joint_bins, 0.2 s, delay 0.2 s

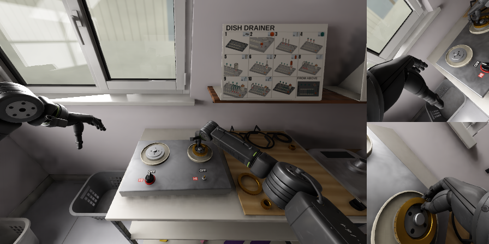R joints 73 4 -78 58 48 -57 36, 657 60 875, 2 1 -100, 92 38 3, 4, tips 12 30 105, 21 46 106, 5 47 105, -8 36 47, -18 35 43. L joints -67 79 95 125 87 -81 24, 386 417 1086, 0 0 -100, -100 0 0, 81, tips 13 10 103, 18 -89 104, 3 -90 105, -11 -90 102, -24 -88 86. Torso joints 686. Base. Camera 138 23 1375, 81 19 -56, 23 -97 0

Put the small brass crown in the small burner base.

128 128 128 128 128 128 128 30 129 126 128 128 130 128 128 129 129 128 128 128 128 128 128 128 128 128 128 128 128 128 255 128 128 128 128 128 128 128 128 128 128 128 128 128 128 128 128 128 128 128
